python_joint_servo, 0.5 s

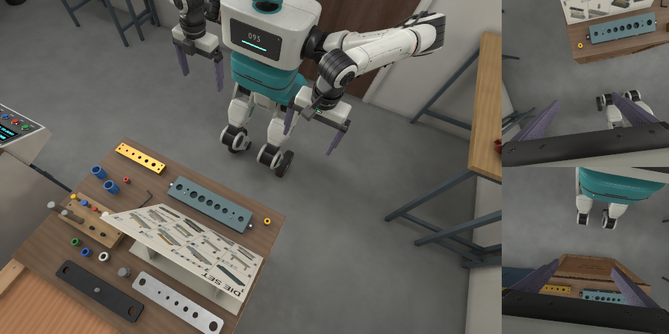R joints 126 26 -92 101 -55 97 -103, 365 -75 301, 0 0 -100, 0 100 0, 128. L joints -21 130 37 99 -52 92 -150, 406 331 298, 0 0 -100, 0 -100 0, 128. Torso joints 284. Base. Camera 871 380 910, -43 -21 -88, -50 87 4
right.servo_j([2.201, 0.456, -1.599, 1.765, -0.963, 1.700, -1.800])
right.gripper.move(0.128)
left.servo_j([-0.364, 2.275, 0.643, 1.732, -0.901, 1.612, -2.610])
left.gripper.move(0.128)
torso.move(0.284)
base.move(0.000, 0.000, 0.000)

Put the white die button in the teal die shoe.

right.servo_j([2.202, 0.458, -1.598, 1.767, -0.963, 1.699, -1.799])
left.servo_j([-0.364, 2.277, 0.643, 1.732, -0.900, 1.613, -2.610])
base.move(0.000, 0.000, 0.290)
